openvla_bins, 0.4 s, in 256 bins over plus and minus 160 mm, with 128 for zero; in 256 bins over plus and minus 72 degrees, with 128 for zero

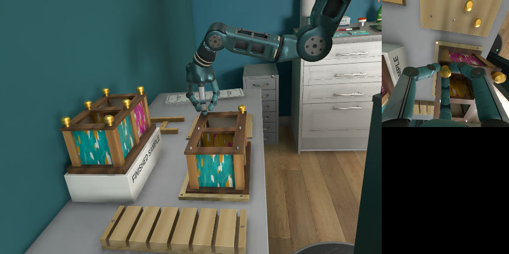R 45 -62 1043, 12 91 40, 83 13 -54, 24, tips 0 -21 153, 17 10 153, -17 10 153. Base. Camera 525, -11 -91 -40

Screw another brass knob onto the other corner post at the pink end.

128 128 128 136 192 157 8 128 140 122 114 120 119 142 120 119 128 128 128
